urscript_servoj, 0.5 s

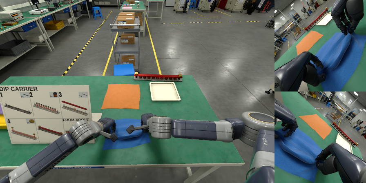R joints 33 70 -104 112 30 -75 81, 436 -39 44, -1 4 -100, 99 17 0, 0, tips 15 38 123, 23 50 125, 4 53 124, -13 47 122, -27 49 109. L joints 70 46 -104 116 26 -66 35, 429 138 15, 0 -4 -100, -96 28 -1, 27, tips 15 -27 124, 21 -59 125, 4 -77 125, -13 -62 122, -28 -64 109. Torso joints 526. Base. Head 0 43. Camera 116 0 613, 73 0 -68, 0 -100 0
servoj([0.5755, 1.2214, -1.8197, 1.9623, 0.5219, -1.3007, 1.4072]) # right
rq_move(255) # right
set_thumb([0.015, 0.038, 0.123]) # right
set_index([0.023, 0.050, 0.125]) # right
set_middle([0.004, 0.053, 0.124]) # right
set_ring([-0.013, 0.047, 0.122]) # right
set_little([-0.027, 0.049, 0.109]) # right
servoj([1.2176, 0.8002, -1.8108, 2.0281, 0.4526, -1.1531, 0.6145]) # left
rq_move(184) # left
set_thumb([0.015, -0.027, 0.124]) # left
set_index([0.021, -0.059, 0.125]) # left
set_middle([0.004, -0.077, 0.125]) # left
set_ring([-0.013, -0.062, 0.122]) # left
set_little([-0.028, -0.064, 0.109]) # left
set_torso([0.526])
set_base([0.000, 0.000, 0.0000])
set_head([0.0004, 0.7495])

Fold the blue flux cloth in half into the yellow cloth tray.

servoj([0.5752, 1.2208, -1.8196, 1.9599, 0.5224, -1.2992, 1.4062]) # right
set_thumb([0.017, 0.051, 0.118]) # right
set_index([0.020, 0.038, 0.120]) # right
servoj([1.2164, 0.7998, -1.8105, 2.0245, 0.4554, -1.1539, 0.6138]) # left
rq_move(32) # left
set_thumb([0.015, 0.005, 0.125]) # left
set_index([0.021, -0.097, 0.126]) # left
set_middle([0.004, -0.098, 0.125]) # left
set_ring([-0.013, -0.096, 0.122]) # left
set_little([-0.029, -0.095, 0.107]) # left
set_head([0.0023, 0.7497])
